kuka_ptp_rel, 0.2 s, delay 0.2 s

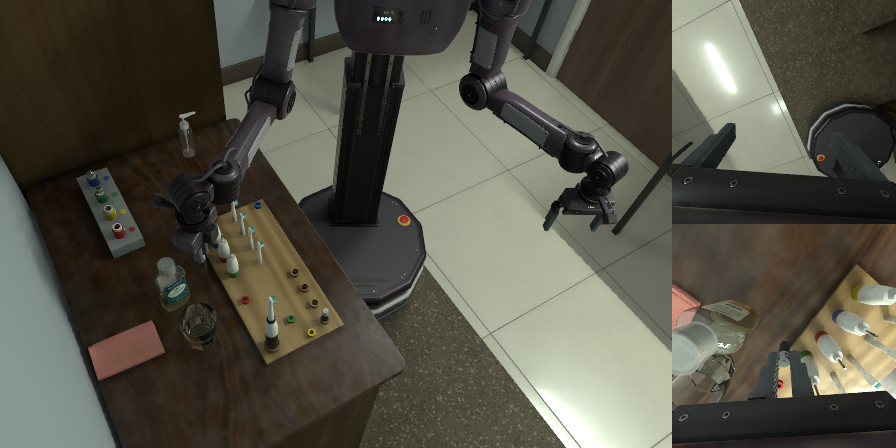R joints 13 9 18 81 35 -97 56, 471 -432 120, 0 1 -100, -93 36 0, 13. L joints 0 0 37 97 1 -97 -38, 375 457 106, 0 0 -100, 0 -100 0, 110. Torso joints 842. Base. Camera 1217 -239 1256, -59 8 -80, 4 100 7

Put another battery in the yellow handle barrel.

R: PTP_REL {A1 -0.72, A2 2.29, A3 6.71, A4 -0.48, A5 1.59, A6 -0.90, A7 -0.04}
R: GRIP(0.0)
